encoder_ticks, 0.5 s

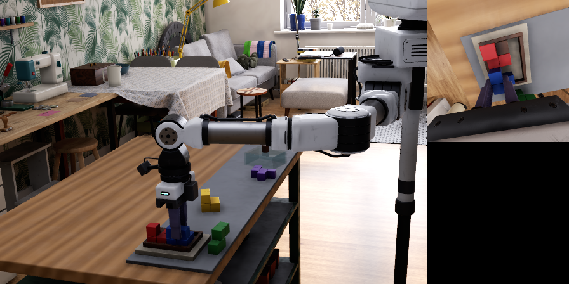R joints -68 91 89 77 -91 -91 11, 768 296 932, -1 0 -100, -35 -94 0, 23. Torso joints 659. Base. Camera 687 1490 1466, 0 -96 -27, -100 2 -4
1277,3087,3064,2926,1012,1008,2174,23,659,0,0,2048

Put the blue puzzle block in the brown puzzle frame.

1276,3086,3064,2927,1012,1008,2174,38,659,0,0,2048
